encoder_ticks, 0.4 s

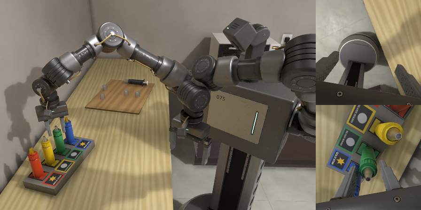R joints -42 143 4 76 -47 47 -127, 536 -575 145, 0 0 -100, 91 -41 0, 43. L joints 138 -5 -105 105 -56 40 -154, 384 -45 213, 0 0 -100, 0 -100 0, 110. Torso joints 621. Base. Camera 938 256 742, -69 -53 -49, -62 79 1
1576,3673,2095,2916,1517,2578,601,43,3614,1992,853,3244,1405,2509,297,110,621,0,0,2048

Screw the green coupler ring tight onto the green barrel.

1574,3674,2095,2915,1519,2580,600,0,3614,1992,853,3244,1405,2509,296,110,621,0,0,2048
